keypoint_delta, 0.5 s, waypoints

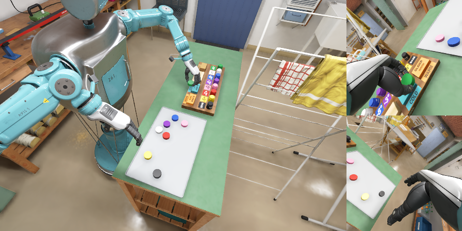R -143 490 307, 0 100 0, 95 0 -32, 96, tips 15 -12 123, 21 106 124, 4 106 125. L 138 690 817, 0 100 0, -77 0 64, 31, tips 15 -24 124, 24 -70 125, 6 -69 125. Base. Camera 797, 3 78 63, 100 -4 0

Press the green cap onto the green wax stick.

R500500500 L585501589510500484495499514t504464486i498519495m500516493 B500500500
